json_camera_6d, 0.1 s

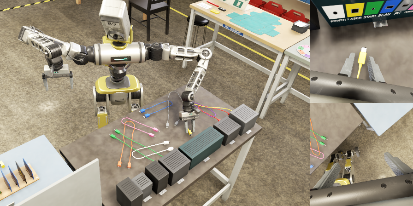R -482 -82 1504, -8 76 65, -97 8 -21, 110. L 211 165 1790, 8 97 21, -95 14 -28, 33. Base. Camera 1289, 8 -76 -65
{"right": {"position": [-0.482, -0.082, 1.504], "rotation": [0.212, 0.648, -0.731, -0.974, 0.082, -0.209], "gripper": 0.110}, "left": {"position": [0.211, 0.165, 1.790], "rotation": [0.304, 0.175, -0.937, -0.949, 0.143, -0.281], "gripper": 0.033}, "base": [0.000, 0.000, 0.000]}

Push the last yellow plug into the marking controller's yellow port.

{"right": {"position": [-0.482, -0.082, 1.504], "rotation": [0.212, 0.649, -0.731, -0.974, 0.082, -0.209], "gripper": 0.110}, "left": {"position": [0.210, 0.165, 1.790], "rotation": [0.303, 0.175, -0.937, -0.949, 0.143, -0.281], "gripper": 0.000}, "base": [0.000, 0.000, 0.000]}
